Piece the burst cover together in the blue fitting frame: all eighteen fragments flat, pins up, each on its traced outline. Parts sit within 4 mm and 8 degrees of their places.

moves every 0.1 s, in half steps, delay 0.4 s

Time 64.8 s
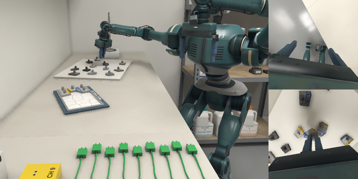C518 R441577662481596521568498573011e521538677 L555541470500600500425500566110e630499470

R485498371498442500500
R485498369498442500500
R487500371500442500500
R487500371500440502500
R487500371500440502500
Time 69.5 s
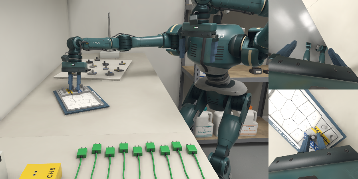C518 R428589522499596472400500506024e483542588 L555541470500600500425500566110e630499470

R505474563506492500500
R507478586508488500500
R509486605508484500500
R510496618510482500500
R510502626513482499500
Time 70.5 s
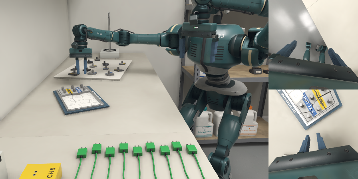C518 R431578558502599484401500488024e481539617 L555541470500600500425500566110e630499470

R509508613512484503500
R508510601510486502500
R506512582508488502500
R503510561506490501500
R502508540
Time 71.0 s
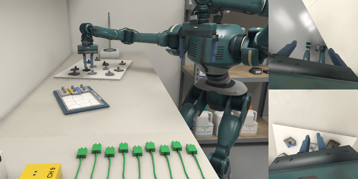C518 R433578593501600494404499471024e488540641 L555541470500600500425500566110e630499470

R501506521502498499500
R501502511
R500500502
hold
hold
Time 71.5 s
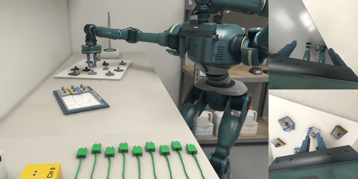C518 R435581610500600499407500463024e494540653 L555541470500600500425500566110e630499470

R500514500500500502500
R500528502
R500532502
R498530500
R500524500
R500516500
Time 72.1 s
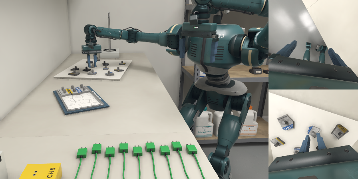C518 R434581611500600500407500462024e495540654 L555541470500600500425500566110e630499470

hold
hold
R500500500500500500476
hold
hold
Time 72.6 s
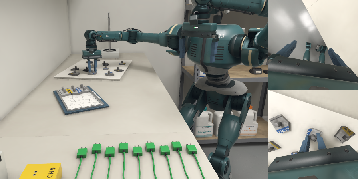C518 R434589611500600500407500462024e495540655 L555541470500600500425500566110e630499470

hold
hold
hold
R500488500
R500476500
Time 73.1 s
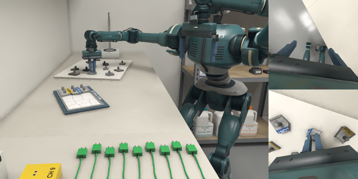C518 R434589611500600500407500462012e495540655 L555541470500600500425500566110e630499470

R500466500
R500464498
R501470488500508500500
R500480473500520500500
R503484453500532500500
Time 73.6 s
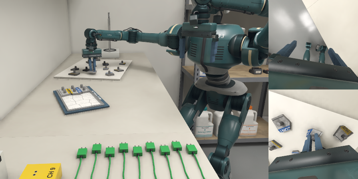C518 R434586611500600500407499462011e495540654 L555541470500600500425500566110e630499470

R505482437500544500500
R507486423500554500500e476494457 Le500500500
R507494415500560500500
R506496409500564500500
R508500409500566500500
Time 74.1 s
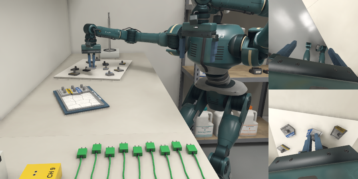C518 R435579603499600500402499480011e493540651 L555541470500600500425500566110e630499470

R508500409500566500500
R508500409500566500500
R508500409500566502500
R508500409500566502500
R509500407500568500500
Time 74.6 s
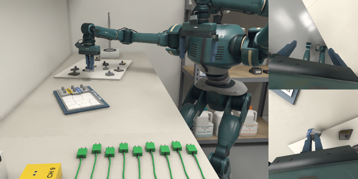C518 R437578580500600501407499537011e486539637 L555541470500600500425500566110e630499470

R509500407500566500500
R508500409500566502500
R508500409498566501500
R508502409498566501500
R508506409500564500500
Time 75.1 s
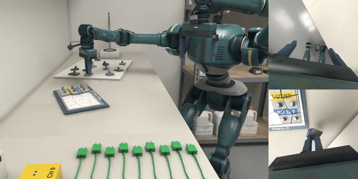C518 R439578555500600501446499584011e481539617 L555541470500600500425500566110e630499470

R507512415500560500500
R506516425500554500500
R504516441500544502500
R505514456500532502500
R503510472500520500500
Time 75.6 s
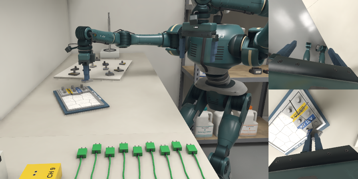C518 R442579530501600501504499600011e482538593 L555541470500600500425500566110e630499470

R502508484500510500500
R500514492500504500500
R500524498
R500518500
hold
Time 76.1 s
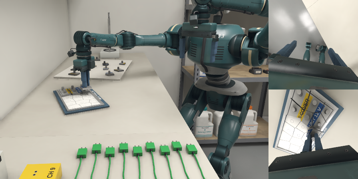C518 R443583517501600501535499594011e488538576 L555541470500600500425500566110e630499470

R500500500
hold
hold
R500504500
R500508500500502500500
R500510500
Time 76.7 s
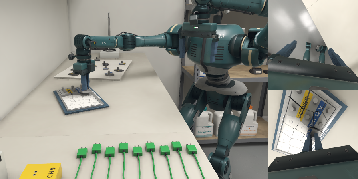C518 R443587517501600501536499593011e488539575 L555541470500600500425500566110e630499470

R500510500
R501510502
R501508504
R500508502
R500508500
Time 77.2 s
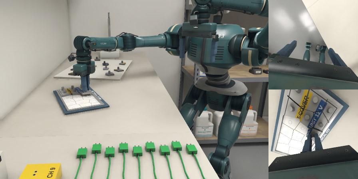C518 R443589517501600501537499593011e488540575 L555541470500600500425500566110e630499470

hold
hold
R500502500500500500513
hold
hold
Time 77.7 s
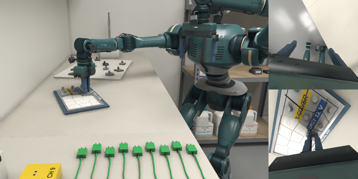C518 R443591517501600501537499593011e488541576 L555541470500600500425500566110e630499470

hold
hold
hold
R500490500
R500480500
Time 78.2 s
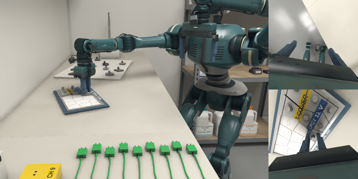C518 R443591517501600501537499593024e488542576 L555541470500600500425500566110e630499470

R500472500
R501470504
R500468518
R495468536
R493468560
R490472582
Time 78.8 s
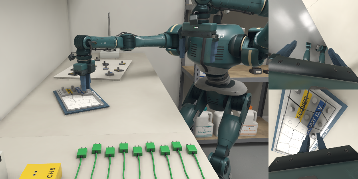C518 R443586517501600501537499593024e488540576 L555541470500600500425500566110e630499470

R487484604500498500500e477498610
R488496616
R488500623
R486502622
R486500622
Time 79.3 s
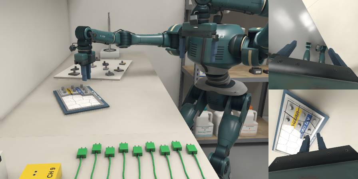C518 R441578533500600501537499593024e483538590 L555541470500600500425500566110e630499470

R486500622
R486500624500498498500
R486502622
R486502622
R487500620500500500500
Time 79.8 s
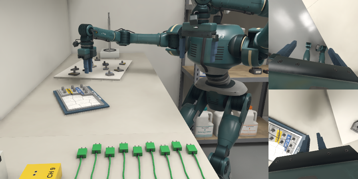C518 R437578566500600501536499593024e481539621 L555541470500600500425500566110e630500470

R486500624
R486500622
R486500624
R486500622500498500500
R486502624
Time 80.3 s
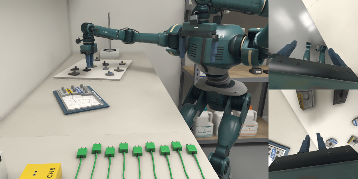C518 R434578599500600500535499594024e489540644 L555541470500600500425500566110e630500470

R486502622
R487506612
R489510596
R492512581
R493510560
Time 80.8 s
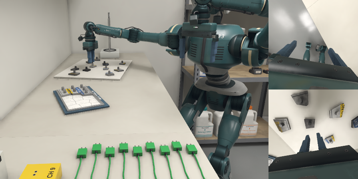C518 R430578633501600500534500594024e498539657 L555541470500600500425500566110e630500470

R495508536
R497504520
R500502510
hold
hold
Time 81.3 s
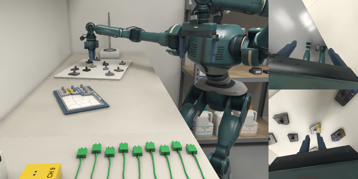C518 R427580655501600500534500594024e500539661 L555541470500600500425500566110e630500470

hold
R500514498
R500526498502498500500
R500532500
R500530500
R500522500
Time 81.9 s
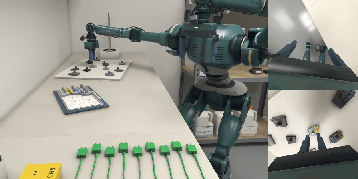C518 R427581657500600500534500594024e501539661 L555541470500600500425500566110e630500470

R500514500
R500508500
hold
hold
R500498500500500500476
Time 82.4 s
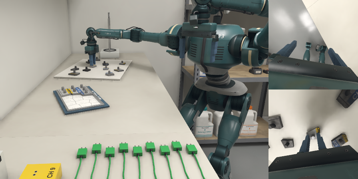C518 R427589657500600501533499594024e501539662 L555541470500600500425500566110e630500470

hold
R500500500
hold
hold
hold
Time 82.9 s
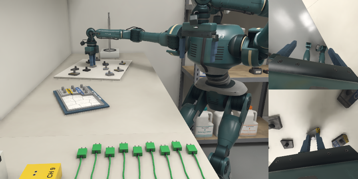C518 R427589657500600501533499594015e502539662 L555541470500600500425500566110e630500470

R500490500
R500476500
R500466500
R500464498500502500500
R499472489500508500500
R499484479500518500500
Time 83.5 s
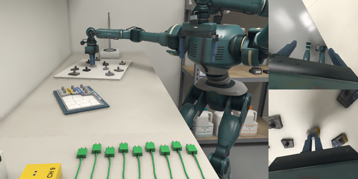C518 R427588657500600501533499594011e502539662 L555541470500600500425500566110e630500470

R498488467500530500500
R498486456500540500500
R496488450500546500500
R496492450498546500500
R498494456498540500500
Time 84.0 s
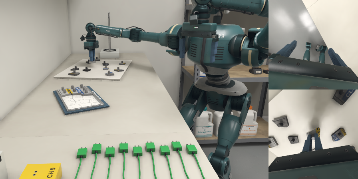C518 R427581655500600501540499592011e500539661 L555541470500600500425500566110e630500470

R500496467500530500500
R499496479500520500500
R499498487500512500500
hold
hold
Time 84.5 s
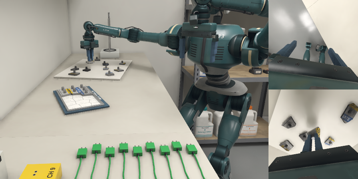C518 R426578641500600500574499567011e498539658 L555541470500600500425500566110e629500470

hold
B503502504
B512507514
B523515529
B535523544
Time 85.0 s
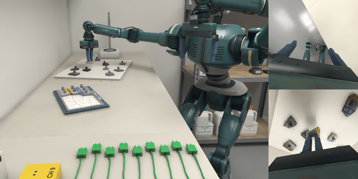C518 R426578639500600501579499562011e497539657 L555541470500600500425500566110e629500470

B543529554
B548533561
B548534563
B545532559
B540528552
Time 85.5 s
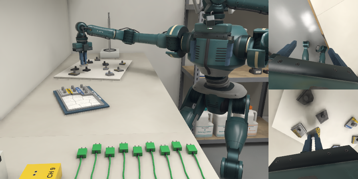C518 R420578607500600500572499569011e490539637 L565541451500600500419500558110e637500461

B532522541
B521514527
B509506512
hold
hold
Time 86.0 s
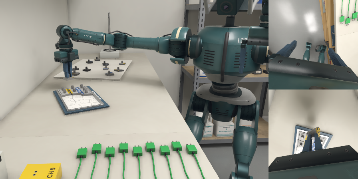C518 R417578535500600501555499583011e479539578 L593541415500600500408499539110e661500440

hold
hold
hold
hold
R502502490500508500500
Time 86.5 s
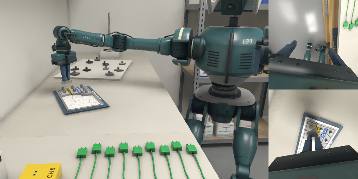C518 R418578525500600501553499585011e478539566 L598541410500600500407500536110e667500436

R505504479500518500500
R511504466500530500500
R514506454500540500500
R513508448500546500500
R513512448500546500500
R513514456500538500500
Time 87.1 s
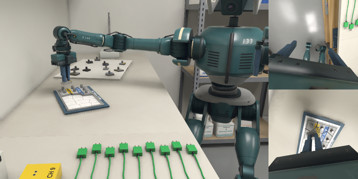C518 R418578523500600501558499582011e478539565 L598541410500600500407500536110e667500436

R510514467500530498500
R505510479500520498500
R503508488500510500500
R501516494
R500522498500502500500
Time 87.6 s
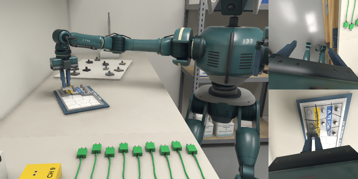C518 R422581510500600501584499553011e477540559 L598541410500600500407500536110e667500436

R500516500
R500506502
hold
hold
hold
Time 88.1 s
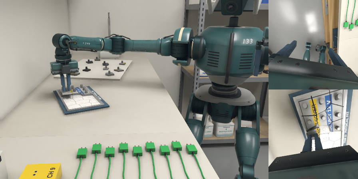C518 R423585506501600501590498544011e476541557 L598541410500600500407500536110e667500436

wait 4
R502502500
R501506502
R500510502
R500510500
R498510500
R496510501
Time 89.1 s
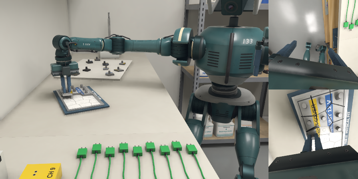C518 R423586507501600501590499544011e476541557 L598541410500600500407500536110e667500436

R496508501
R498506500
R500504500
hold
hold
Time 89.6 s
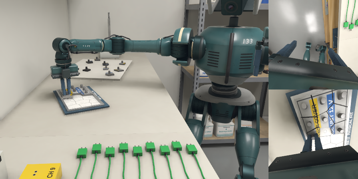C518 R423589507501600501590498544011e476542558 L598541410500600500407500536110e667500436

R500500500
hold
R500500500500500500513
hold
hold
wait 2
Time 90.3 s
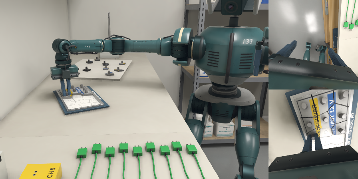C518 R422590507501600501590498544011e476542558 L598541410500600500407500536110e667500436

hold
R500490500
R500480500
R500472500
R501470502
R504472516
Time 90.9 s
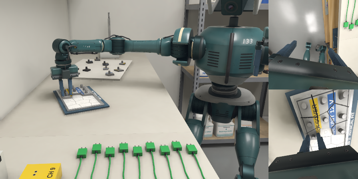C518 R422590507501600501590498544024e476542558 L598541410500600500407500536110e667500436

R506472532500498502500
R511474554
R513478571498498500500
R515494580
R517506582500498500500
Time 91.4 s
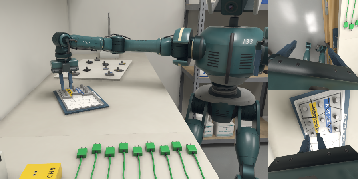C518 R423582509501600501590499544024e476541558 L598541410500600500407500536110e667500436

R514512567e527496558
R512510552500498500500e522500543
R506506532e516496527
R505504520500498498500
R502502507
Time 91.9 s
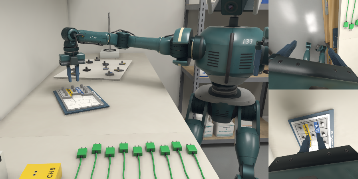C518 R427580529500600501589500546024e482537575 L598541410500600500407500536110e667500436

hold
hold
hold
B499499496
B498498487
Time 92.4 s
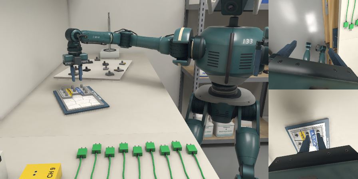C518 R428581535501600500588499548024e486536582 L598541410500600500407500536110e667500436

R500500502 B496497473
B494495458
B492494446
B491493438
B491493432
B490492427
B490492427
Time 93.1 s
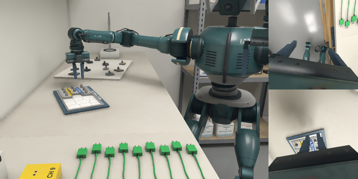C518 R428581551501600500591499541024e489536593 L588541413500600500410500543110e659500434

B490492431
B491493436
B492494445
B494495456
B496497469
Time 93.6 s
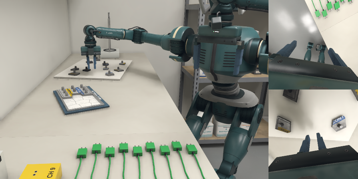C518 R437581604501600500599499516024e507536629 L556541430500600500424500565110e630500431

B498498483
hold
hold
hold
hold
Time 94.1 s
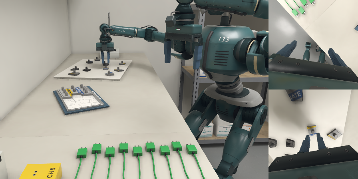C518 R453581640501600500600499497024e526536651 L536541447500600500437500578110e609500434

hold
R495504497
R492510492500498500500
R494514492
R495518497
